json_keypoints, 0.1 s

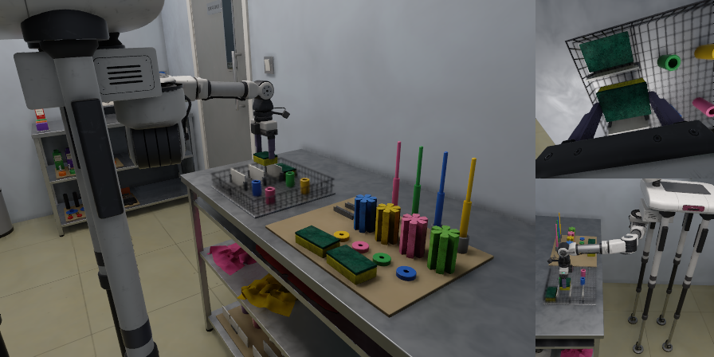R 706 368 116, -1 0 -100, -1 -100 0, 80. Base. Camera 66 -739 471, 47 81 -33, 85 -52 -5
{"arm": {"points": [707.1, 368.3, 235.9, 707.0, 418.0, 115.7, 705.9, 318.0, 116.0]}, "base": [0.0, 0.0, 0.000]}

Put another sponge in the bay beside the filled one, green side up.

{"arm": {"points": [712.1, 384.4, 224.9, 712.0, 434.2, 104.9, 711.3, 334.6, 104.9]}}
